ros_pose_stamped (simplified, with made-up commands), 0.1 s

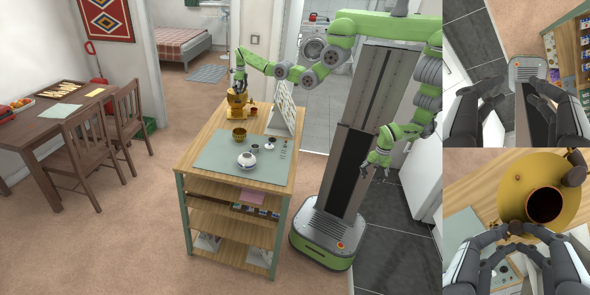R 56 -777 1080, 0 0 -100, -100 7 0, 20, tips 19 -18 146, 18 18 146, -18 6 142, -18 -6 142. L 238 133 936, 0 0 -100, 0 -100 0, 40, tips 18 28 146, 18 -28 146, -18 -28 146, -18 28 146. Base. Camera 1414 152 1794, -63 -51 -58, -62 78 -2
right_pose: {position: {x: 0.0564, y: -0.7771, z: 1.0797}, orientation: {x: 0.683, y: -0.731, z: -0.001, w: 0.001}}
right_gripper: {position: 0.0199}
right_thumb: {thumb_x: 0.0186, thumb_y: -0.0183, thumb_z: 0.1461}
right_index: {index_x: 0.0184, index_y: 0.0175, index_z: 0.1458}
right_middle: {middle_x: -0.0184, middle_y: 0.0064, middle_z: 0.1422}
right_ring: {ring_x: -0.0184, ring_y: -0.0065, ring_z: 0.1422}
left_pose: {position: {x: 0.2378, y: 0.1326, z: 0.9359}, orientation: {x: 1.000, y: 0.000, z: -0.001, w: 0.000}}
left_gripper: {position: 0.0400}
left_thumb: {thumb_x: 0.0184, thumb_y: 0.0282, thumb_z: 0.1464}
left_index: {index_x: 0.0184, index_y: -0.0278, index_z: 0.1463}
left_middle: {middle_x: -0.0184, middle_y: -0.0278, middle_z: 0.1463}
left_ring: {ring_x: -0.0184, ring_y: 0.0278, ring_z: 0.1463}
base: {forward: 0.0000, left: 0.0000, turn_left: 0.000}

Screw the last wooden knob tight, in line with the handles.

right_pose: {position: {x: 0.0559, y: -0.7772, z: 1.0812}, orientation: {x: 0.681, y: -0.732, z: -0.001, w: 0.001}}
right_gripper: {position: 0.0052}
right_thumb: {thumb_x: 0.0186, thumb_y: -0.0040, thumb_z: 0.1406}
right_index: {index_x: 0.0184, index_y: -0.0024, index_z: 0.1378}
right_middle: {middle_x: -0.0184, middle_y: -0.0016, middle_z: 0.1386}
right_ring: {ring_x: -0.0184, ring_y: 0.0015, ring_z: 0.1385}
left_pose: {position: {x: 0.2377, y: 0.1325, z: 0.9359}, orientation: {x: 1.000, y: 0.000, z: 0.000, w: 0.000}}
left_gripper: {position: 0.0399}
left_thumb: {thumb_x: 0.0184, thumb_y: 0.0280, thumb_z: 0.1463}
left_index: {index_x: 0.0184, index_y: -0.0275, index_z: 0.1463}
left_middle: {middle_x: -0.0184, middle_y: -0.0275, middle_z: 0.1463}
left_ring: {ring_x: -0.0184, ring_y: 0.0275, ring_z: 0.1463}
base: {forward: -0.0001, left: 0.0000, turn_left: 0.000}
